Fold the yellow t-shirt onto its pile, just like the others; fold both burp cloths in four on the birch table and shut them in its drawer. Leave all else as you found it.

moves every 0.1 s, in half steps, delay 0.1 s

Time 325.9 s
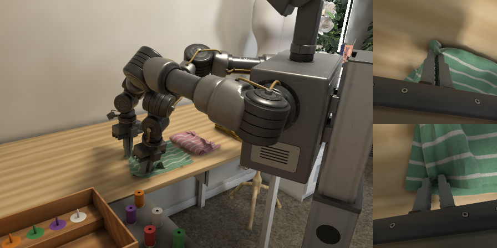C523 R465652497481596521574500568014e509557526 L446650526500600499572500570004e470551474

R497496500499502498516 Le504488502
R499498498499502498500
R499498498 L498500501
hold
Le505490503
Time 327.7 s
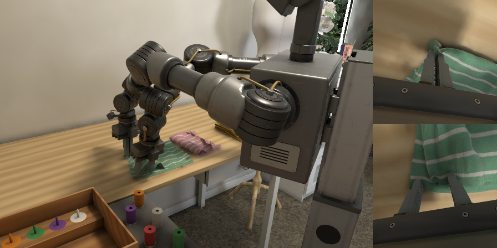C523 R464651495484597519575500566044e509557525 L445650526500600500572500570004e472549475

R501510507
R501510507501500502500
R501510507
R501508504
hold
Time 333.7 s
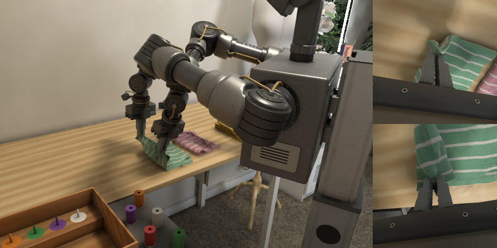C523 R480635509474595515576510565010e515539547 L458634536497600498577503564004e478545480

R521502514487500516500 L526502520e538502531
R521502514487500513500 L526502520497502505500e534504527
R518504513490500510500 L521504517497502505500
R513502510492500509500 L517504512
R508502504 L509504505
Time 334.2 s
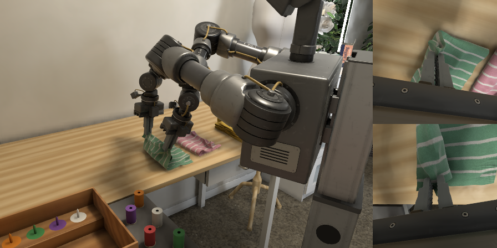C523 R484636512464593507574524563010e519541558 L464635540493600495578509562004e485546486

hold
L500500500
hold
hold
R500500500 L499500498
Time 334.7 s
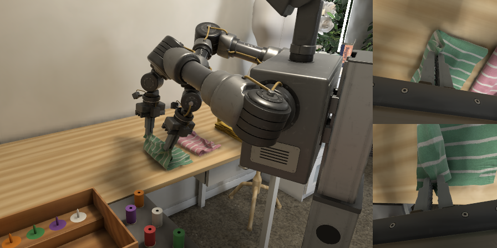C523 R484636512463593506574525563010e519541559 L464635541493600495578508562004e486546486

R499500498 L499500496 B500500498
R497500497500498500500 L498500494 B500500496
R496500495 L496498495500498500500 B500500493
R498500494 L495498494 B500500491
R495500491500498500500 L492500491500498500500 B500500488
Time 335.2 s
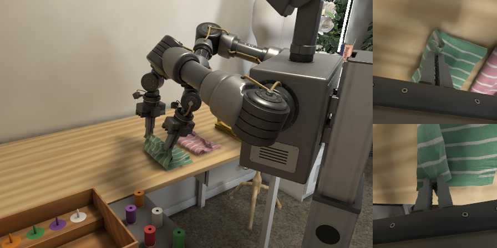C523 R485636513463593506574525562010e521541560 L465635542493600495579508561004e485546487

R494500487500496500500 L490500485500498500500 B500500486
R492500483500494500500 L487500480500496500500 B500500485
R489500480500494500500 L484498477500494500500 B500500484
R487500477500494500500 L480500472500492500500 B500500482
R484500474500494500500 L479500471500492500500 B500500480
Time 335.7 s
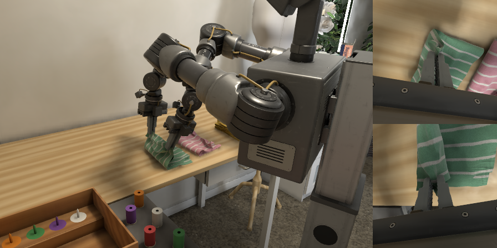C523 R486636515463593507575525561010e525542561 L466635544493600495580508560004e482544489

R485498471500492500500 L477500468500492500500 B500500478
R483498470498492501500 L477500465500492500500 B500500477
R483500470498490501500 L474500462500492500500 B500500477
R481500467500490500500 L472500458500490500500 B500500476
R480500465500490500500 L468500457500490500500 B500500475
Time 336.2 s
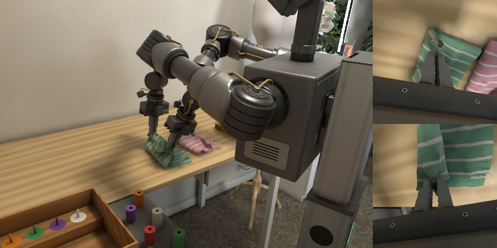C523 R487636516463593507576526560010e531543561 L468635545493600495580508559004e475542490

R478500463501490502500 L468500457500490500500 B500500475
R480500462501490502500e484498467 L469498455500490500500 B500500475
R479498461500488500500 L469498455500490500500 B500500476
R479498461500488500500 L468498454500490500500 B500500476
R477500462500488500500 L465500453500488500500 B500500477
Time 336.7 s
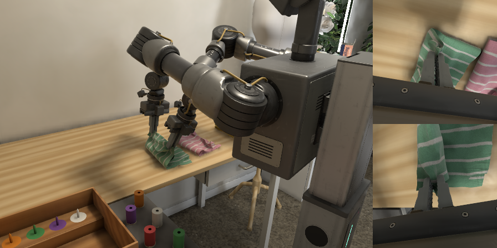C523 R487636516463593507576525560010e537543559 L468635545493600496581508558004e468540492

R478500463500490500500 L468500457499488498500 B500500477
R480500465500490500500 L468500457497490500500 B500500478
R480500465498490501500 L472500458498490501500 B500500479
R482500465498490501500 L472500458500490500500 B500500481
R482500465500492500500 L473498460500490500500 B500500482
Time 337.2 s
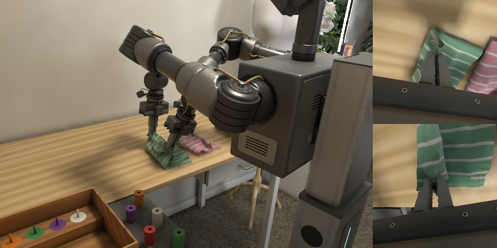C523 R486636515463593507575526561010e541545557 L467635545493600495580509559004e462539493

R483500470500492500500 L474498464500492500500 B500500484
R485500471500492500500 L477500468500492500500 B500500486
R486498476500492500500 L479500471500494500500 B500500488
R487498477500494500500 L480500472500494500500 B500500490
R489498480500494500500 L483500475500494500500 B500500492
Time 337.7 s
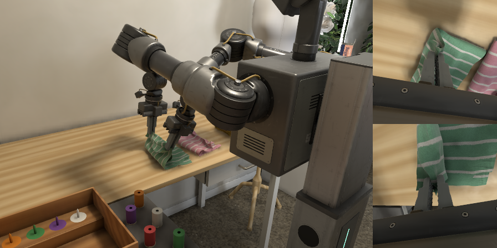C523 R485636514463593506575525562010e543545554 L466635543493600495579509560004e457539492

R492500483 L485500478 B500500495
R493500485500496500500 L490500485500496500500 B500500497
R494500489 L493500488
R497500493500496500500 L494500489500498500500
R498500494
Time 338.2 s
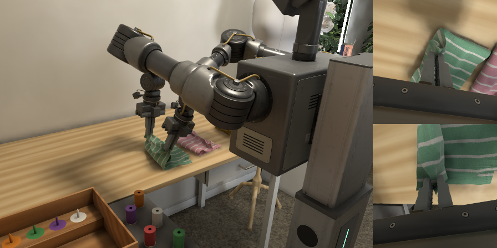C523 R484636512463593506573525563010e543546552 L464635540493600495578509562004e455539490

L496500495
R499500498
hold
hold
hold
R504500502498502501500 L505500503498502501500
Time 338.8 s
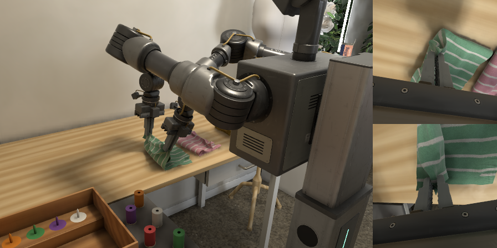C523 R484636511463593505573525563010e543546552 L464635540493600495578509562004e454539490

R507502505 L512502508497502503500
R512502508497504503500 L517504512495504504500
R514504512497504503500 L520506515495506507500
R514506512495506504500 L521508517495506507500
R514510512495506504500 L522510518493508508500
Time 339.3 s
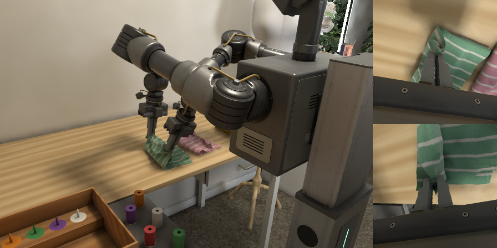C523 R486637513461592504574528561010e545547555 L467636542489599492580513559004e459539496

R514512512493506503500 L523512520492508506500
R516514513493506503500 L523516520491508508500
R514516514494508505500 L522520518492508509500
R513518513495508504500 L522522518492508509500
R512522511495508504500 L521524517493508508500
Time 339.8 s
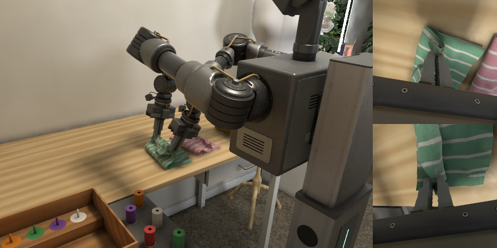C523 R490641516458591502577534554010e548551562 L472640547482597486582522552004e469543505

R510524510494508505500 L518526513493508508500
R509524508494508505500 L514528512493508508500
R508524507494506505500 L513528513492508506500
R504522505495506504500 L512526511492508506500
R504522505 L509526508495506507500
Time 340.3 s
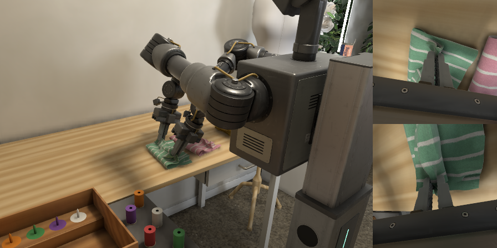C523 R491646518455589500578539548010e550557566 L476647550476595481584530545004e479549513

R502518506497504503500 L508522507497504505500
R503516503497504503500 L504518505497504505500
hold
R500504500 L503506500
hold
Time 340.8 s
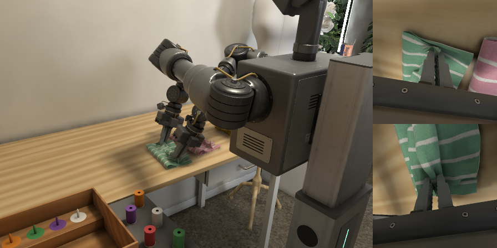C523 R492650519454589500579541545010e551560568 L477650551472594480584534542004e483552515

hold
hold
R501498502500500500509 L501498502500500500505
R504496502500500500510 L501498502500500500511
R504496502500500500508 L503496503
